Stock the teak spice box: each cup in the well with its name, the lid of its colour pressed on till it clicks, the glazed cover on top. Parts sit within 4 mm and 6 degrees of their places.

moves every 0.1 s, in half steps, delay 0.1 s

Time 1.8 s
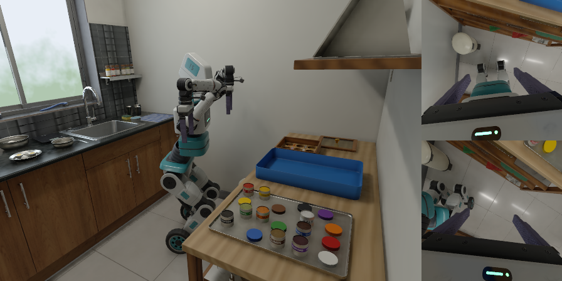C519 R470601552500600500483500401128e511547614 L530592661500600500483500401128e522539734

hold
R500496500 L500496500
R500486500e500486500 L500486500e500486500
R500472500e500470500 L500472500e500468500
R500460500e500460500 L500458500e500460500
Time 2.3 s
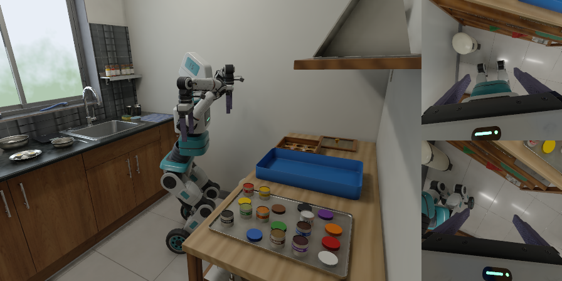C519 R470597552500600500483500401128e511543614 L530589661500600500483500401128e522536734

R500450500e498458499 L500450500e499458497
R500450500e498458499 L500452500e499458497
R500458500e500458500 L500458500e500460500
R500460500e500458500 L500458500e500460500
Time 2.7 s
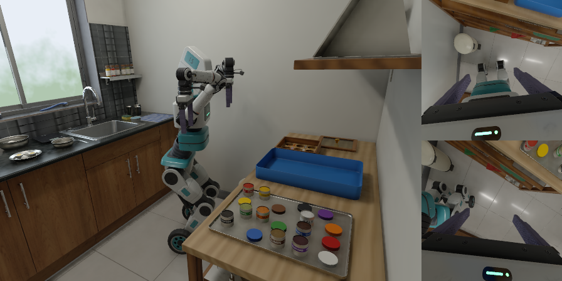C519 R470588552500600500483500401128e511536614 L530579661500600500483500401128e522529734

R500460500e500458500 L500460500e500460500
R500460500e500460500 L500462500e500460500
R500462500e500460500 L500462500e500460500
R500462500e500460500 L500462500e500460500
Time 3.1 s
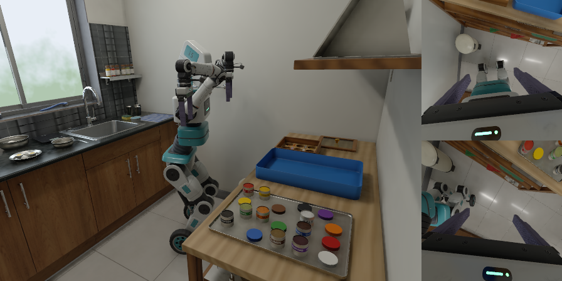C519 R470579552500600500483500401128e511527614 L530570661500600500483500401128e522520734

R500460500e500460500 L500460500e500460500
R500462500e500460500 L500462500e500460500
R500470500e503462499 L500470500e501460503
R500484500e503474499 L500484500e503472504
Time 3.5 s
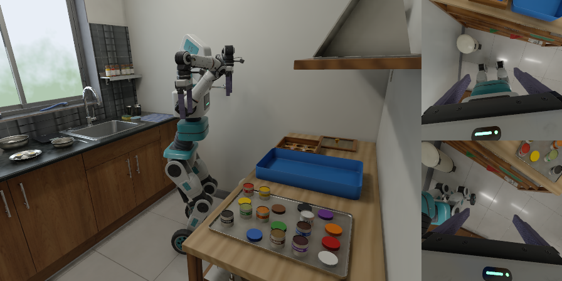C519 R470571552500600500483500401128e511518614 L530562661500600500483500401128e522511734

hold
hold
hold
hold
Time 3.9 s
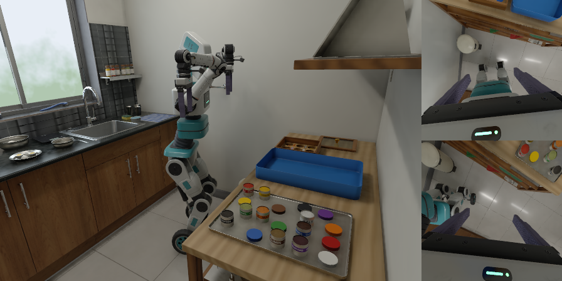C519 R470570552500600500483500401128e511515614 L530561661500600500483500401128e522507734

hold
B500500498
B500500494
B500500487
B500500480
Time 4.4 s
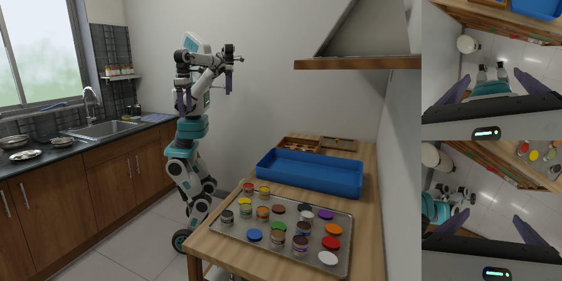C519 R468569552500600500482500402128e511515613 L530561660500600500482500402128e523507734

B500500474
R498500499 B500500467
B500500461
B500500455
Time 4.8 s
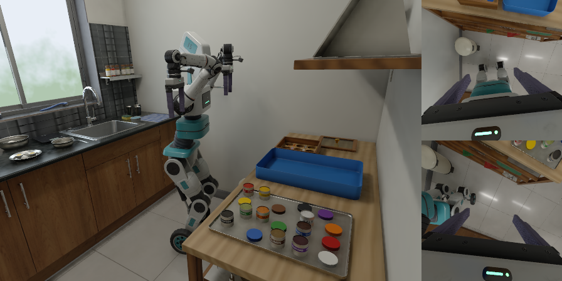C519 R454569552500600500471500404128e503515608 L527561652500600500471500404128e528507726

B500500450
R497500501 B500500444
B500500439
B500500435
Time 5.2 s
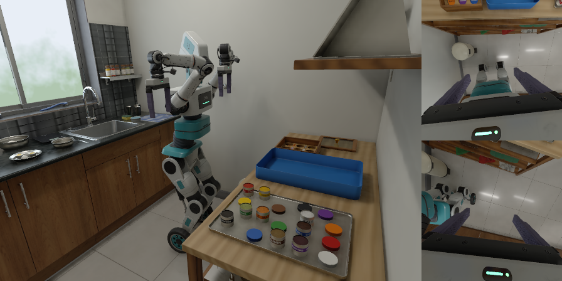C519 R432569554500600500455500411128e489515601 L521561641500600501456500410128e534507713

L498500499 B500500431
B500500428
B500500425
B500500422
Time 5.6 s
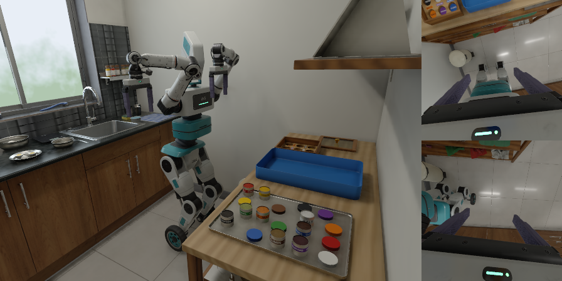C519 R408569561500600500439500421128e475515597 L512561629500600501439501421128e538507700

B500500420
B500500419
B500500418
B500500417
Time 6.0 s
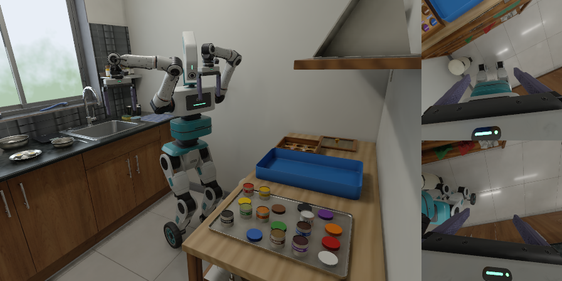C519 R379569578500600500421500438128e454514595 L497561618500600501421501438128e540507680

B500500418
B500500419
B500500420
B500500422
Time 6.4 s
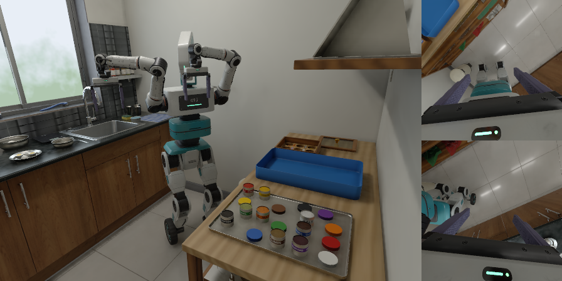C519 R352569604500600500407500463128e426514601 L477561609500600500407501463128e535507654

B500500424
B500500427
B500500431
B500500435
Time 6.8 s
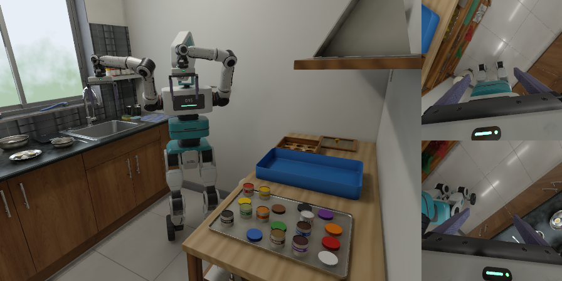C519 R339569627500600500402500483128e413514608 L461561607501600500402501482128e529507641

B500500440
B500500444
B500500449
B500500455
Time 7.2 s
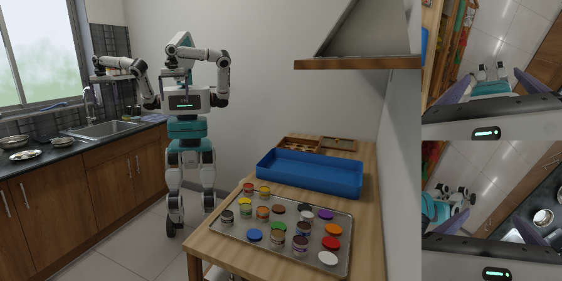C519 R330569652500600500400500503128e397514620 L446561608501600500400501503128e517507626

R501500498 B500500461
B500500467
L501500498 B500500474
B500500480
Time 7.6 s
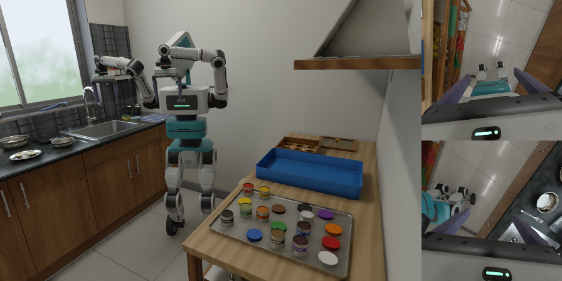C519 R327569665500600500401500513128e390515626 L438561609501600500401501513128e511507620

B500500486
R501500498
B502500500
B508500503
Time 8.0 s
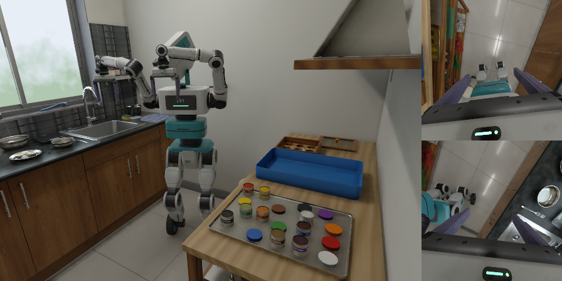C519 R327569668500600500401500516128e389515628 L436561610501600500401501516128e509507619

L501500498 B516500505
B524500508
B531500510
L501500498 B538501512
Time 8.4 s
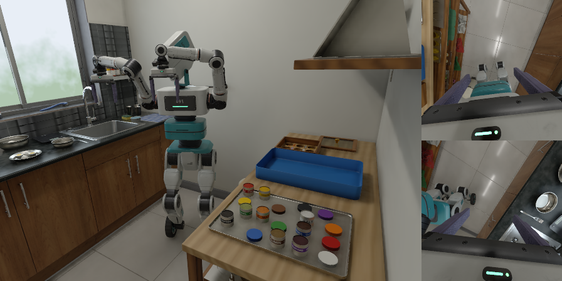C519 R326569658500600500401500514128e389515621 L437561601500600500401500514128e510507613

B545501515
B551501517
R499500497 B556501519
B560501520
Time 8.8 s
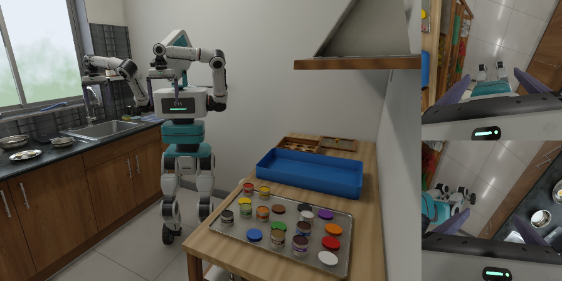C519 R325569631500600500400500509128e389515598 L438561580500600500400500509128e510507596

R501500498 B563501521
B566501522
B568501523
B569502523
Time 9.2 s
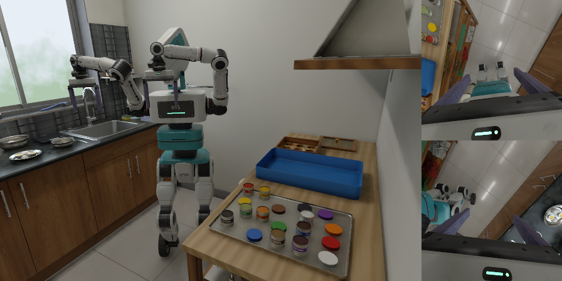C519 R325569594500600500400500502128e391515566 L441561550500600500400500502128e512507572

B569502523
R500498500 B568501523
B566501523
B564501522
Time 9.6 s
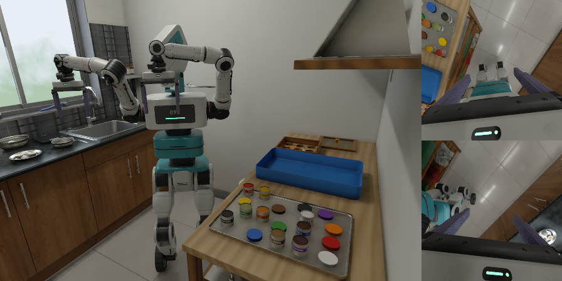C519 R328569553500600500400500495128e396515531 L447561519500600500400500495128e516507546

B561501520
B556501518
B551501517
B546501516
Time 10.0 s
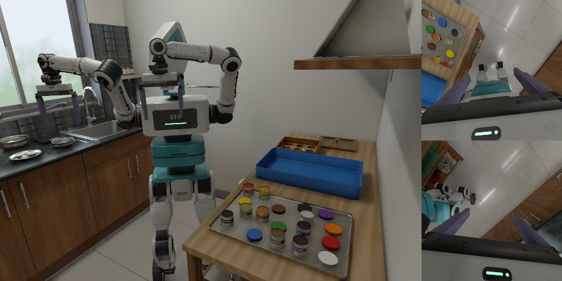C519 R333569516500600500401500488128e404515494 L455561489500600500401500488128e523507518

R501500503 B539501513
B532500511
B525500509
B518500506
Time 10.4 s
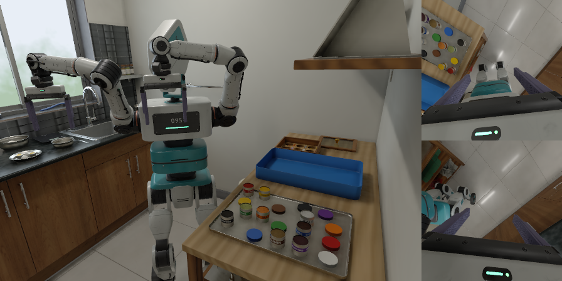C519 R337569498500600500401500485128e408515480 L459561476500600500401500485128e526507508

B510500503
hold
hold
hold
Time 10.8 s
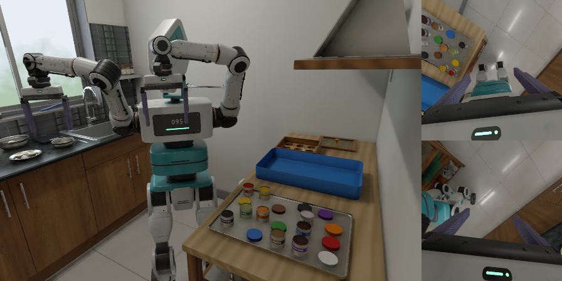C519 R338569494500600500401500484128e410515475 L461561472500600500401500484128e527507503

hold
hold
hold
hold
L524516487500494500460
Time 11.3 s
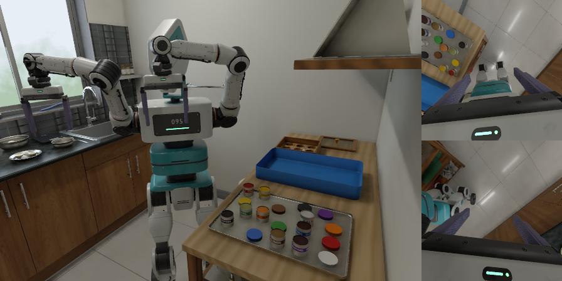C519 R338569494500600500401500484128e410515475 L461561472500600500401500484128e527507503

L550534471498488499460
L568548462498484499460
L577554458498482499500e557516497
L579554457496482498460e555518501
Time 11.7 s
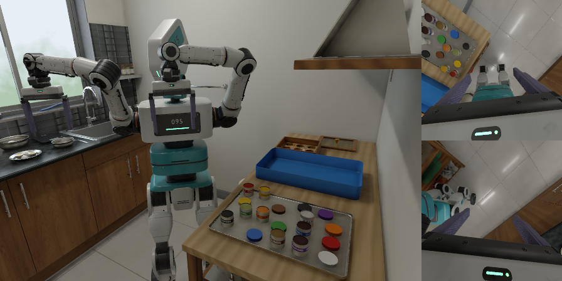C519 R338569494500600500401500484128e410515475 L470567467501600499403501476114e535510502

L579554457497482496470e554522500
L579554457499482497500e550524498
L579554457498482499500e547524499
L579556457496482498500e545524500
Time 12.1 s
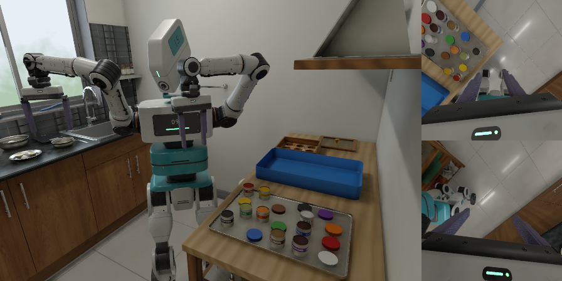C519 R338569494500600500401500484128e410515475 L490581456502600498408501461062e550516502

L579554457497482496500
L579554457497482496500
L580554455496482498500
L579554457496482498500
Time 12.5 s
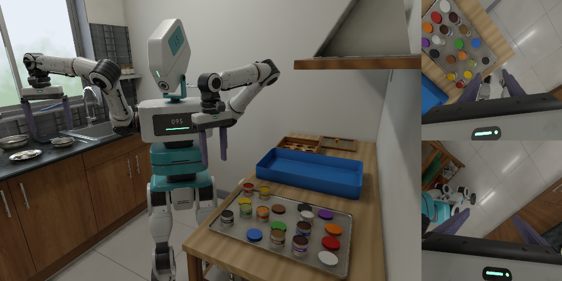C519 R338569494500600500401500484128e410515475 L508593446504600497414502449062e560523501

L579554457496482498500e528526498
L578554456496482498500e521524497
L578554456497482496500e523532494
L580554455497480496500e531548486
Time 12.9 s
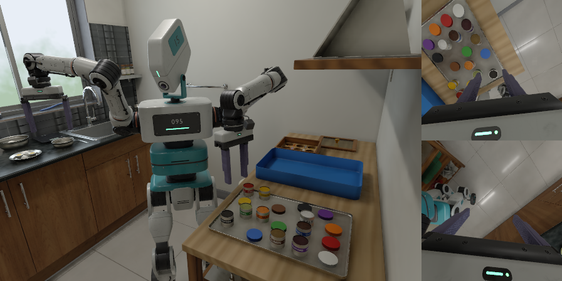C519 R338569494500600500401500484128e410515475 L523604438505600496421501439062e564527501

L580554455496480498500
L579554457496482498500e526550488
L579554457496482498500e521552488
L579554457496482498500
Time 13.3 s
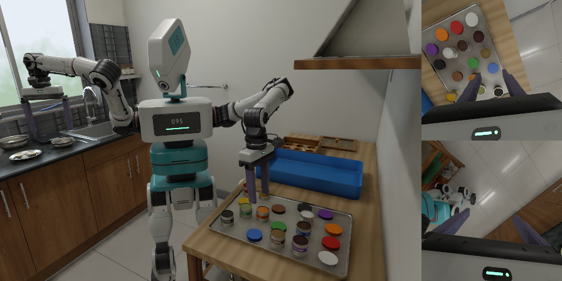C519 R338569494500600500401500484128e410515475 L541616428507600495431501428062e570538498

L579554457497482496500
L579554457497482496500
L577554458496482498500
L568546462496484498500e500546482
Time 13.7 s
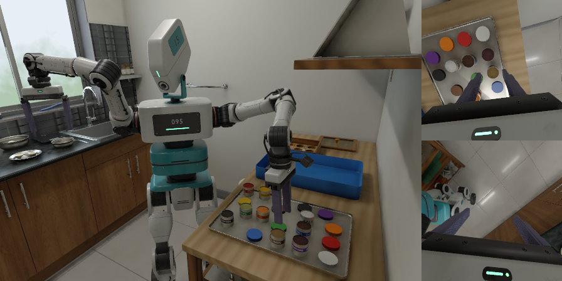C519 R338569494500600500401500484128e410515475 L559629419509599495442501419062e571548493

L554536468496488498500e499544484
L530520484e499522493
L507506495
hold
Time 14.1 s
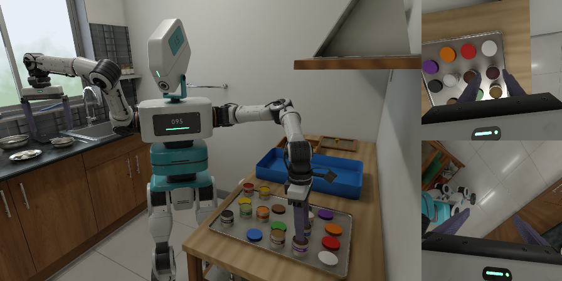C519 R338569494500600500401500484128e410515475 L571637412510599494449500414062e571556490

hold
hold
hold
L498524499
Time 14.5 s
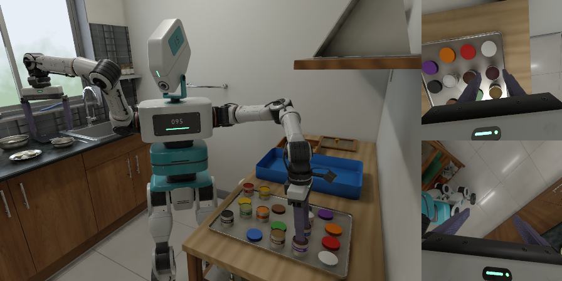C519 R338569494500600500401500484128e410515475 L570637412510599494449500414062e571556490

L496550500
L496556500
L498546499500500500483
L500528500
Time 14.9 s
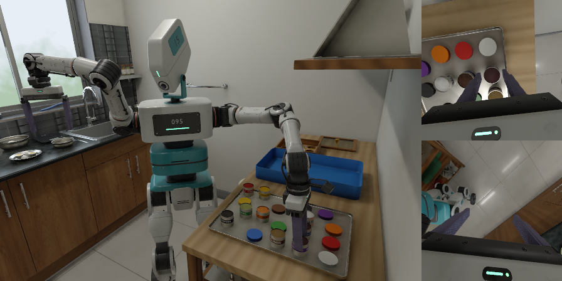C519 R338569494500600500401500484128e410515475 L570646412510599494449500414062e571560489

L500510500
L500502500
hold
hold
L500502500500500500494
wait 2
L500476500
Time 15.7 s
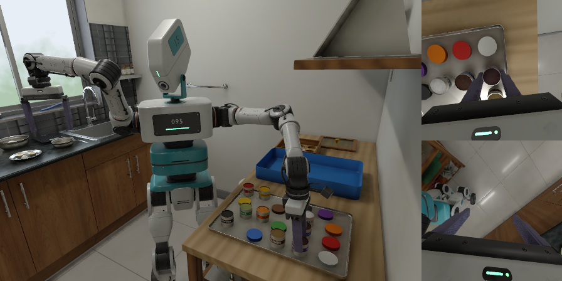C519 R338569494500600500401500484128e410515475 L570649412510599494449500414049e571562488

L500450500
L500426500
L500418500
L500426500
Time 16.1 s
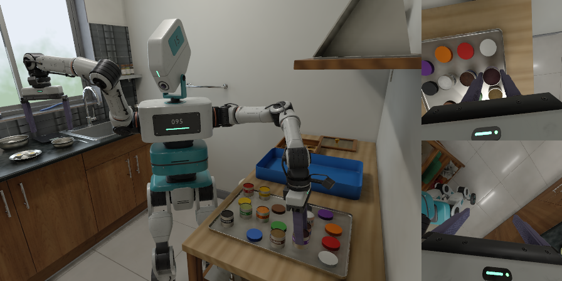C519 R338569494500600500401500484128e410515475 L570639412510599494449500414049e571558490

L500444500
L498470499
L498490499
hold
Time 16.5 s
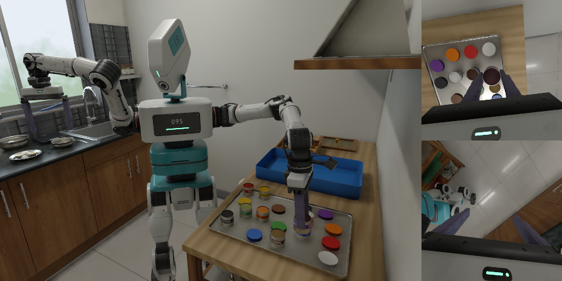C519 R338569494500600500401500484128e410515475 L570627412510599494449500414049e571553491

hold
B500500501
B500500508
B501500521
L504502502 B503500536
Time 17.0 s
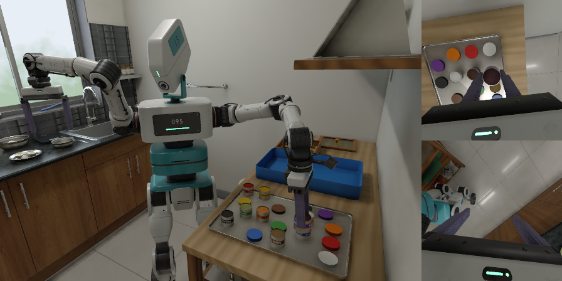C519 R339569493500600500401500483128e410515474 L571627413511599494450500413049e571553492

R504500497 B504500549
L504500502500498500500 B504500559
B504500566
B505501569
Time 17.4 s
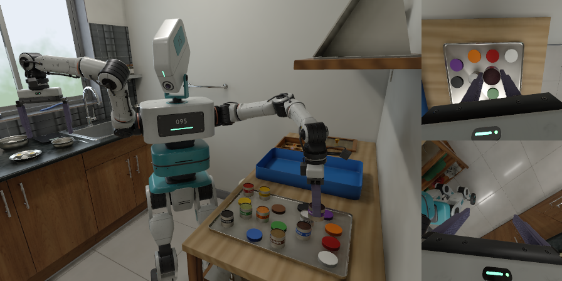C519 R350569472500600500406500467128e426515465 L592627433512599496466500406049e581553513

L502500501 B505501570
B505500568
B504500562
L498498499 B503500552
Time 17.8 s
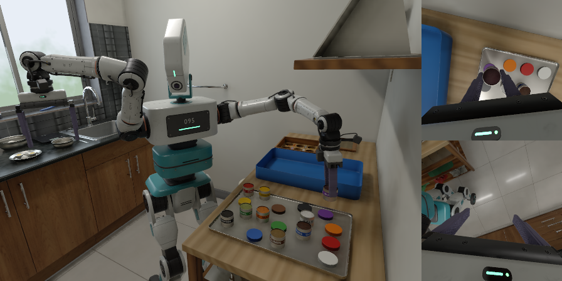C519 R370569449500600500415500448128e445515458 L615627462512599498487500401049e586553538

B503500540
L498500499 B502500526
R498500499 L497500496 B501500512
R496500500 L497498496
